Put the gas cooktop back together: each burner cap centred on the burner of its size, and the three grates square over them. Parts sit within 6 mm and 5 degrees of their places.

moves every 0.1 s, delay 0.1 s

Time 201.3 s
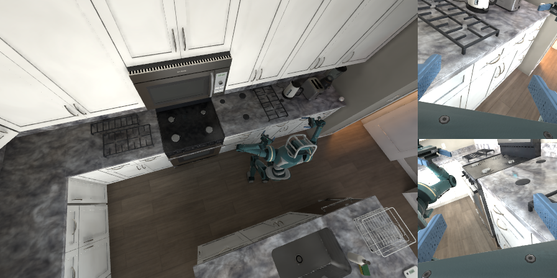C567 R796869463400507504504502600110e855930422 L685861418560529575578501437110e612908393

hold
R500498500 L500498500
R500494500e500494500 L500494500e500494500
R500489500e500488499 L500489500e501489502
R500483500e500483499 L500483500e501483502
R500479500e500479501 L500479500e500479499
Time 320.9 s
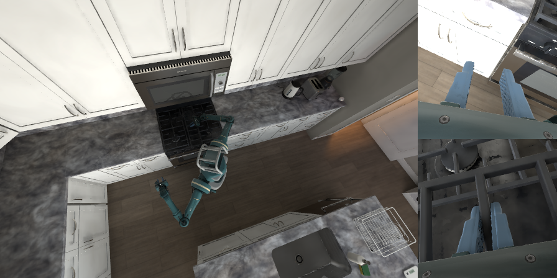C567 R465900459430568481474501597011e575851451 L398882300460564566586500551034e465876210

R500498507501500498500
R496502516502500495500
R491504525502500493500
R488505529503500492500
R488506531504500492500
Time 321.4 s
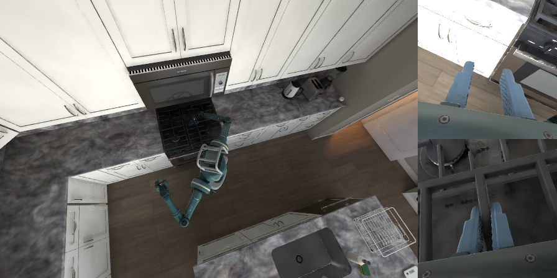C567 R462904467437575481472502596011e570859453 L399882300460564566586501551034e465876210

R489507530504501492500
R493509520503501495500
R497512509502501498500
R499512502
R497507500500500502500
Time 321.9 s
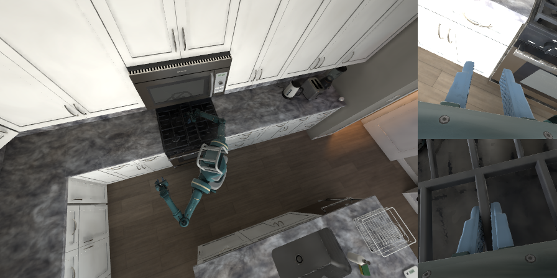C567 R457914478445582484473501596011e555871455 L399882300460564566586500551034e465876210

R496502498499500505500
R499498498499500507500
R502494500498500509500
R503494500498500510500
R503495500498501508500
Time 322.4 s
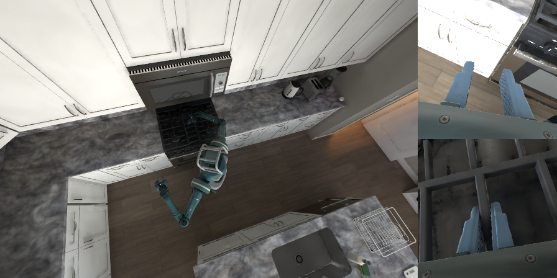C567 R456918478436575481472500596011e557873454 L399882300460564566586500551034e465876210

R503494500499501506500
R503493500499500504500
R502492499
hold
hold
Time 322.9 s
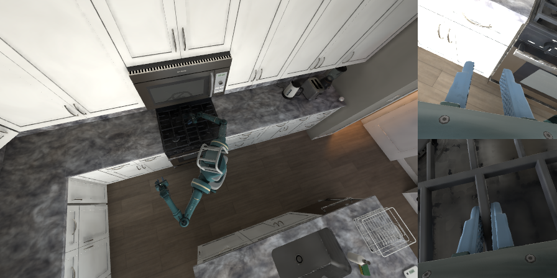C567 R456919478431569480472500596011e560873453 L399882300460564566586500551034e465876210

hold
hold
R502498500
R502503499
R503505498
R503502497
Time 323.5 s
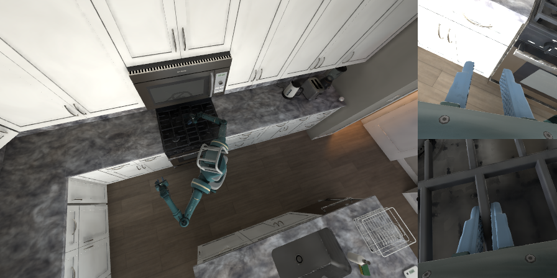C567 R456921478431569480473500596011e560874453 L399882300460564566586500551034e465876210

R503498496
R503497495
R503497496
R502498498
hold
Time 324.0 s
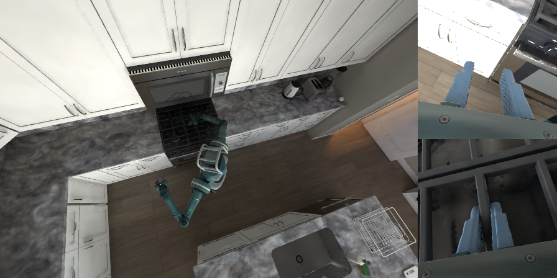C567 R457925476431569480473500596011e561875453 L399882300460564566586500551034e465876210

hold
hold
R500500499500500500533
hold
hold
hold
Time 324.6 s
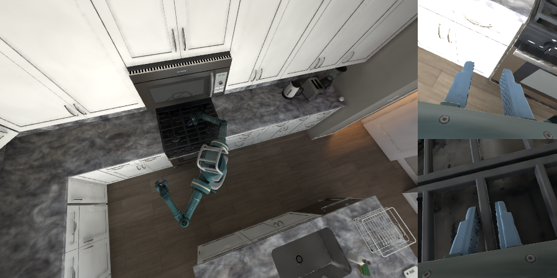C567 R457924476430569481473499596026e561875453 L399882299460564566586500551034e465876210

hold
hold
R502497500
R503490501
R505478501
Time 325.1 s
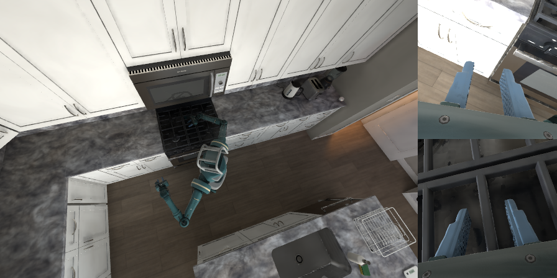C567 R457923476431569480473500596044e561875453 L399882300460564566586500551034e465876210

R507467501
R509460498
R508457491500501501500
R507459481
R504465471499502501500
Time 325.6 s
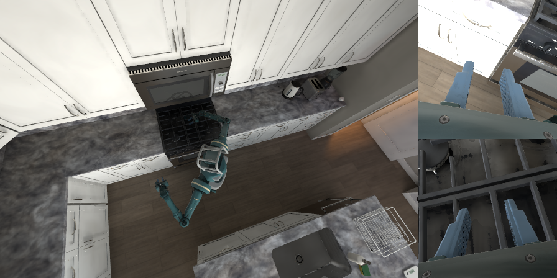C567 R461904474430569481474499596044e567864453 L399882300460564566586500551034e465876210

R502471466499503502500
R502476465499503502500
R501481470499502502500
R500486478500501501500
R500492488500501501500
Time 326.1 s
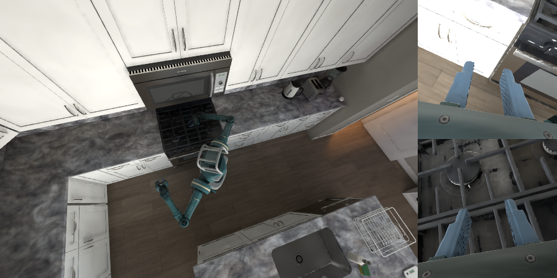C567 R463890457427567484478500598044e576849451 L399882299460564566586500551034e465876210

R500497495
hold
hold
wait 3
R500501501
hold
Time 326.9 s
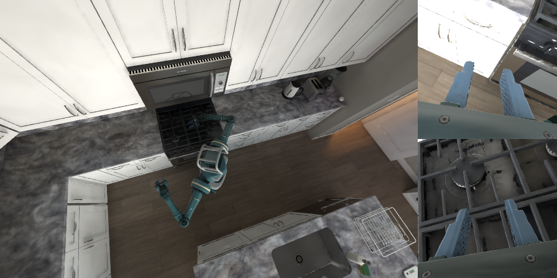C567 R463889455426566485479499598044e577847451 L399882300460564566586500551034e465876210

hold
hold
hold
hold
hold
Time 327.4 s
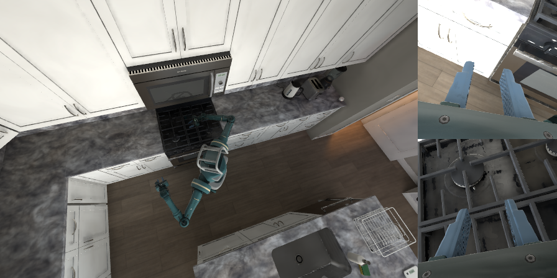C567 R463889455426566485479499598044e577847451 L399882300460564566586500551034e465876210

hold
hold
hold
hold
hold
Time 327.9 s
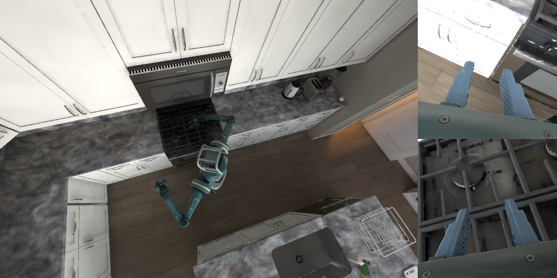C567 R463889455426566485479499598044e577847451 L399882300460564566586500551034e465876210

done
